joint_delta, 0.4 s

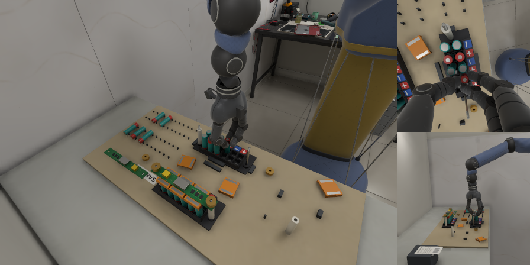R joints 104 56 -120 100 -73 8 -24, 724 -455 87, -6 3 -100, -91 41 7, 3, tips 0 -16 176, 15 16 178, -15 3 175. Torso joints 711. Base. Camera 1147 -312 529, -64 -37 -67, -46 88 -5

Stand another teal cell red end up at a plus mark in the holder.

R500500500500500500500499t500499500i500501500m500500500 B500500500
